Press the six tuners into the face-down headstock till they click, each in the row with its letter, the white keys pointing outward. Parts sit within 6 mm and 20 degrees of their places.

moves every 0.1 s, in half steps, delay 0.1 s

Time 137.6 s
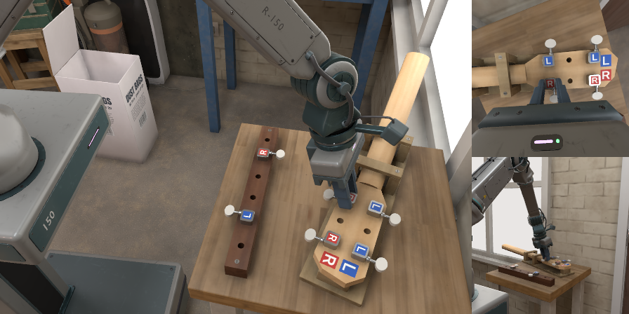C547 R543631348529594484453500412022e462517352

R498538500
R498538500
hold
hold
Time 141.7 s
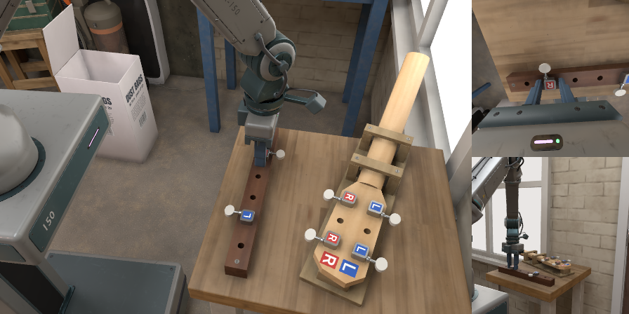C547 R509639380500600501477501403034e458513355

hold
hold
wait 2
R500478500
R500456500
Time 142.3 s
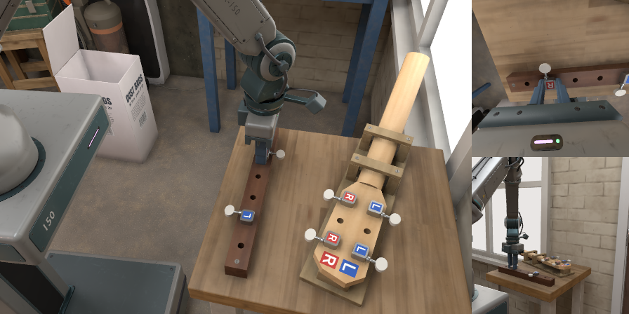C547 R509639380500600501477501403022e458513355

R502436498500496500500e466472487
R503432495500488500500e465472483
R506440492500468500500e472480477
R510454488500448500500
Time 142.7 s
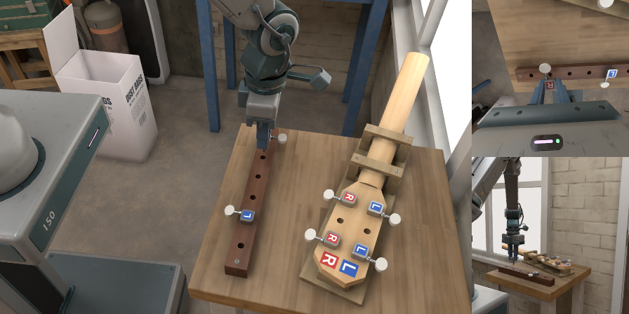C547 R509628380500600500480500402022e452508352

R518464478500428500500
R523468466500416500500
R528474459502412500500
R531484454502410502500
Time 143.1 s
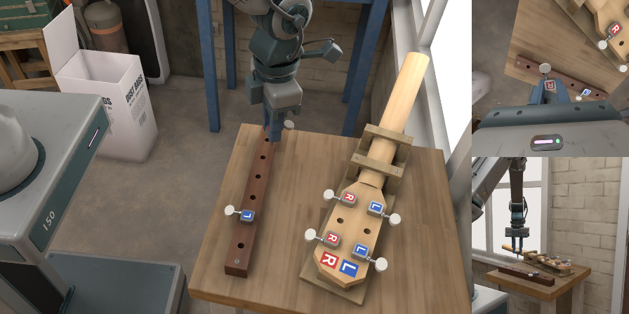C547 R513618375500600500535500406022e449507346

R532492452500410500500
R534498451500410500500
R532500452500410500500e514534444
R532502452502410500500e514538442
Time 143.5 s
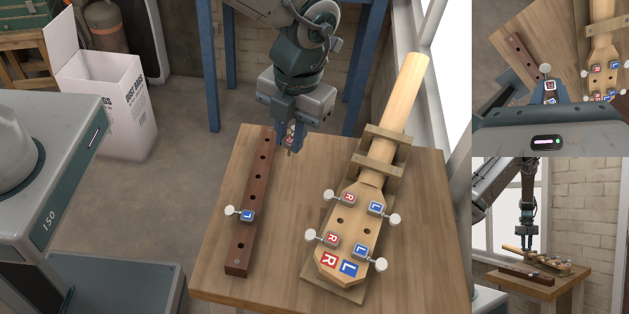C547 R520617365500600500584500446022e451512335

R532502452502410500500e512538446
R533500454502410498500e511538450
R533500454500410498500
R534500451500410500500
